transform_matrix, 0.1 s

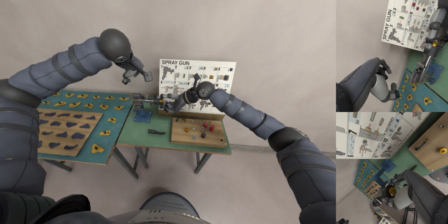R 535 101 1018, -1 100 -2, 18 -1 -98, 33, tips 16 21 124, 23 68 125, 6 69 125, -10 40 64, -21 39 57. L 548 227 1122, 17 50 -85, -94 33 0, 18, tips 17 -24 106, 17 -70 107, 6 -43 75, -10 -40 66, -22 -39 60. Base. Camera 129 10 1393, 67 8 -74, 12 -99 0
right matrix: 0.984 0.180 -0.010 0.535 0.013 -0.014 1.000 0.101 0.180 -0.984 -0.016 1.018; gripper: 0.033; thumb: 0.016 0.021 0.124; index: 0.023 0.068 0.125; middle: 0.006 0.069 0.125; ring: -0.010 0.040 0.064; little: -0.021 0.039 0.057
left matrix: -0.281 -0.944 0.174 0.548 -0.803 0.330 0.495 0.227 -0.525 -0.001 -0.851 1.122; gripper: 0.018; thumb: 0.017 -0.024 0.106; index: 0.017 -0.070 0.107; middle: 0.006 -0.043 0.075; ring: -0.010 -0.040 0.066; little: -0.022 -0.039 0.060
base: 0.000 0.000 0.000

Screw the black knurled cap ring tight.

right matrix: 0.987 0.163 -0.010 0.536 0.013 -0.016 1.000 0.101 0.163 -0.986 -0.018 1.018; gripper: 0.018; thumb: 0.017 0.045 0.118; index: 0.022 0.057 0.122; middle: 0.006 0.057 0.121; ring: -0.010 0.040 0.061; little: -0.020 0.039 0.054
left gripper: 0.017; ring: -0.010 -0.040 0.067; little: -0.021 -0.039 0.060
